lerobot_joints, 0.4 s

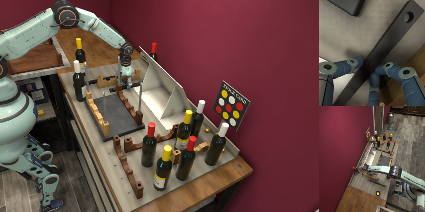R joints 2 51 76 -2 47 -91, 608 -30 27, 2 -3 -100, -1 100 -3, 19, tips 0 -25 146, 5 12 143, -10 11 142. Torso joints 311. Base. Camera 112 -1079 868, 45 61 -65, 85 -51 11
{"j1.pos": 2.0, "j2.pos": 50.5, "j3.pos": 76.0, "j4.pos": -2.3, "j5.pos": 47.0, "j6.pos": -90.9, "grip.pos": 14, "thumb_x.pos": 0.0, "thumb_y.pos": -25.3, "thumb_z.pos": 146.0, "index_x.pos": 5.0, "index_y.pos": 11.8, "index_z.pos": 142.9, "middle_x.pos": -9.8, "middle_y.pos": 11.1, "middle_z.pos": 141.6, "t1.pos": 311.0, "forward.pos": 0.0, "left.pos": 0.0, "turn_left.pos": 0.0}

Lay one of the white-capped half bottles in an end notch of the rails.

{"j1.pos": 1.9, "j2.pos": 47.9, "j3.pos": 76.7, "j4.pos": -2.2, "j5.pos": 49.1, "j6.pos": -90.9, "grip.pos": 80, "thumb_x.pos": 0.0, "thumb_y.pos": -71.2, "thumb_z.pos": 146.4, "index_x.pos": 57.5, "index_y.pos": 33.9, "index_z.pos": 147.1, "middle_x.pos": -57.2, "middle_y.pos": 33.8, "middle_z.pos": 146.9, "t1.pos": 311.1, "forward.pos": 0.0, "left.pos": 0.0, "turn_left.pos": 0.0}
